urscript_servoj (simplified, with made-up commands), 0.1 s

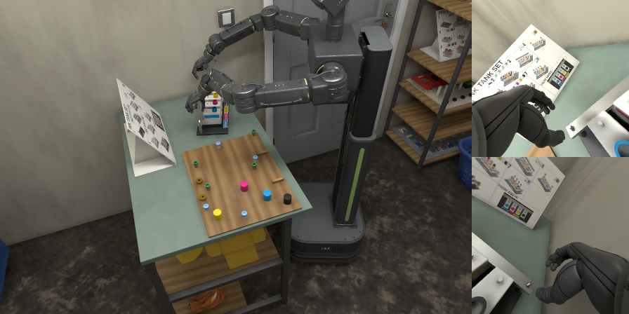R joints 88 51 -103 76 73 -42 32, 651 -325 151, 0 0 -100, 100 5 0, 38, tips 13 14 105, 20 65 105, 6 65 105, -8 34 55, -18 33 49. L joints 84 7 -98 69 51 -67 77, 635 -33 150, 0 0 -100, -100 -6 0, 38, tips 13 -14 104, 19 -64 105, 5 -65 105, -9 -34 54, -18 -33 50. Torso joints 759. Base. Camera 286 1308 1127, 10 -72 -69, -99 -7 -7
right: servoj([1.5300, 0.8981, -1.7997, 1.3299, 1.2702, -0.7271, 0.5635])
right: rq_move(135)
right: set_thumb([0.013, 0.014, 0.105])
right: set_index([0.020, 0.065, 0.105])
right: set_middle([0.006, 0.065, 0.105])
right: set_ring([-0.008, 0.034, 0.055])
right: set_little([-0.018, 0.033, 0.049])
left: servoj([1.4655, 0.1142, -1.7131, 1.1988, 0.8827, -1.1766, 1.3465])
left: rq_move(135)
left: set_thumb([0.013, -0.014, 0.104])
left: set_index([0.019, -0.064, 0.105])
left: set_middle([0.005, -0.065, 0.105])
left: set_ring([-0.009, -0.034, 0.054])
left: set_little([-0.018, -0.033, 0.050])
set_torso([0.759])
set_base([0.000, 0.000, 0.0000])

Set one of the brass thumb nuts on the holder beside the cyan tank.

right: rq_move(134)
right: set_thumb([0.013, 0.013, 0.105])
right: set_index([0.021, 0.064, 0.105])
right: set_little([-0.018, 0.033, 0.050])
left: servoj([1.4667, 0.1157, -1.7122, 1.2011, 0.8834, -1.1782, 1.3466])
left: set_ring([-0.009, -0.034, 0.055])
left: set_little([-0.018, -0.033, 0.049])
set_base([0.000, 0.000, 0.0007])
